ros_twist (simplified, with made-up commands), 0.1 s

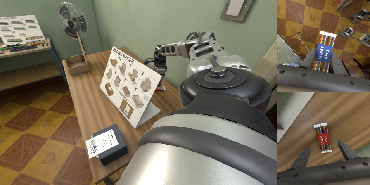R 319 -684 73, 0 0 -100, 61 -79 0, 78. L 375 293 327, 0 0 -100, -94 -34 0, 45. Base. Head -58 42. Camera 85 -71 551, 39 -63 -67, -85 -53 0

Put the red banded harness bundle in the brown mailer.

right_twist: {linear: {x: 0.000, y: 0.000, z: 0.000}, angular: {x: 0.00, y: 0.00, z: 0.00}}
right_gripper: {position: 0.078}
left_twist: {linear: {x: 0.000, y: 0.000, z: 0.000}, angular: {x: 0.00, y: 0.00, z: 0.00}}
left_gripper: {position: 0.035}
cmd_vel: {linear: {x: 0.000, y: 0.000}, angular: {z: 0.00}}
head: {pan: 0.00, tilt: 0.00}
